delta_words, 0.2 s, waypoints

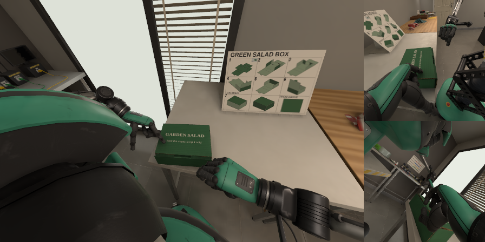R 39 376 123, -58 73 35, -67 -68 31, 0, tips 18 36 106, 19 58 107, 6 43 74, -10 40 66, -22 39 60. L -150 385 255, 12 86 -49, -98 1 -22, 71, tips 15 12 123, 16 -106 124, 6 -44 74, -10 -40 66, -21 -39 59. Base. Head 41 42. Camera 1333, -4 72 69, 100 6 0

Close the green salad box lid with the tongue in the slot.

R right 41 up 21 away 7 open 30t498478504i497523504m500500500r500500500l500500500 L left 5 up 24 tipaway 0 open 1t500500500i498500499m501501499r500500499l500500499 B500500500
